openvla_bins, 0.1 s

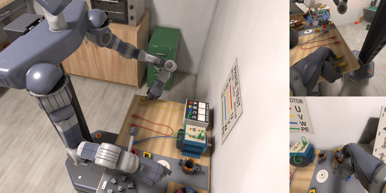R 60 268 748, 37 28 89, 83 33 -45, 9, tips 17 30 106, 18 64 108, 6 44 74, -10 41 66, -21 39 60. L 11 -1 1210, -50 50 71, 22 -72 66, 9, tips 17 -30 106, 18 -64 108, 6 -43 74, -10 -40 66, -22 -40 59. Base. Camera 1743, 1 -67 -74

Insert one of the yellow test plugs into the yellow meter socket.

128 128 128 128 128 128 24 128 128 128 128 128 128 128 128 128 128 128 128 128 128 128 125 132 132 128 128 128 17 128 127 128 128 129 128 128 128 128 128 128 128 128 128 128 128 128 128
